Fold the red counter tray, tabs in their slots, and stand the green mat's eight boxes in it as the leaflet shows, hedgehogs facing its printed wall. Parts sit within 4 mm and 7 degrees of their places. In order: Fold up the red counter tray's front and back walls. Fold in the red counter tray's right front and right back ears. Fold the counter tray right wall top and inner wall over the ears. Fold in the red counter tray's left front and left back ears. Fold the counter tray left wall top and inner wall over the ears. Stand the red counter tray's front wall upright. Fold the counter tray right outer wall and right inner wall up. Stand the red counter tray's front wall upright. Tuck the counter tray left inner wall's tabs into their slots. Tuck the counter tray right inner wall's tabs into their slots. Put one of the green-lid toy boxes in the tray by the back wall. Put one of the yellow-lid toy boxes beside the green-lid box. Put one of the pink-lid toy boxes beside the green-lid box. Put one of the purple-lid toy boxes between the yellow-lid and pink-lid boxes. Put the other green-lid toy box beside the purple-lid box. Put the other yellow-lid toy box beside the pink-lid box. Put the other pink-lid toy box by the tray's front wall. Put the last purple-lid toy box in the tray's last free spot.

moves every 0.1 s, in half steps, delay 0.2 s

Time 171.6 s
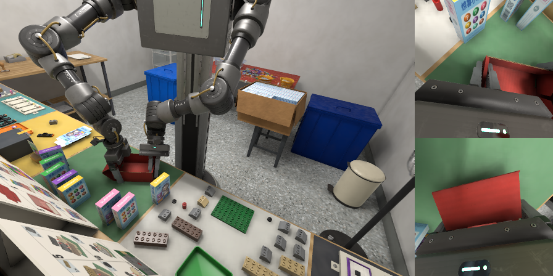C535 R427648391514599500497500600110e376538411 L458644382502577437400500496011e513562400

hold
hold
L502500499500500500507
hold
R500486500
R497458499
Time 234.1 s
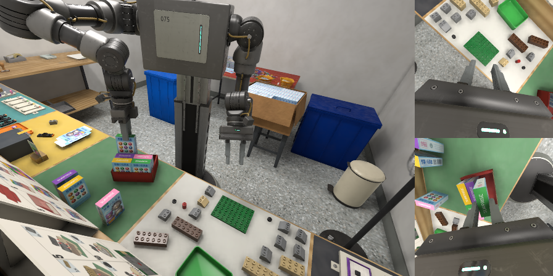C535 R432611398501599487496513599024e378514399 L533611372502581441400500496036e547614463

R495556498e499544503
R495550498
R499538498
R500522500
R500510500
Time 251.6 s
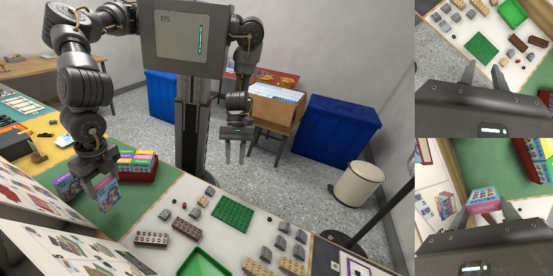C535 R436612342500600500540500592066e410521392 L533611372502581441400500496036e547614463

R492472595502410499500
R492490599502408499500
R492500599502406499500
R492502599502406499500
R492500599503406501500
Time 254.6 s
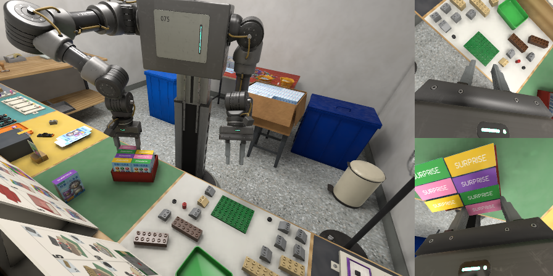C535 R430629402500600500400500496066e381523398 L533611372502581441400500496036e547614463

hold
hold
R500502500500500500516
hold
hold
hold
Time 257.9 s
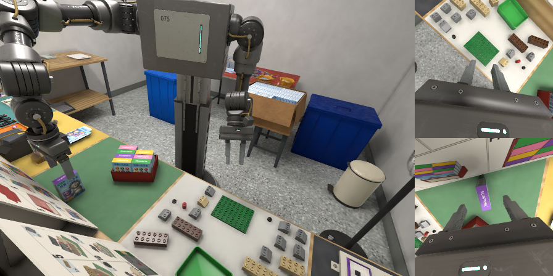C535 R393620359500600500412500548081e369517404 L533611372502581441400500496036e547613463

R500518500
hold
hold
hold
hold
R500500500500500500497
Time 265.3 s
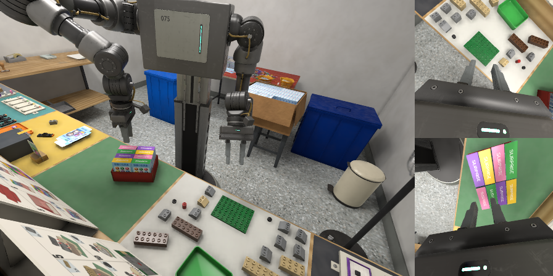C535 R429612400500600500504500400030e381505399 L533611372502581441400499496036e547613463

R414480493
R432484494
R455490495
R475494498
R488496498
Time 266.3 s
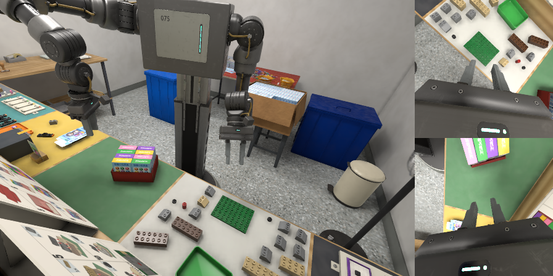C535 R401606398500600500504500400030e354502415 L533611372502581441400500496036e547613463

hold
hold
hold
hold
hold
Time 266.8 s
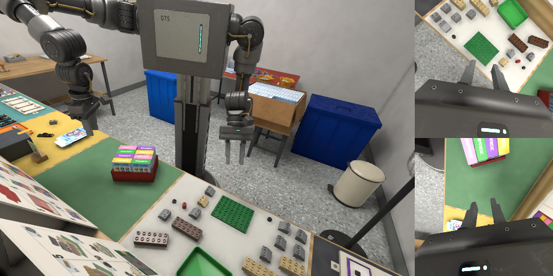C535 R402606398500600500504500400030e354502415 L533611372502581441400500496036e547613463

done
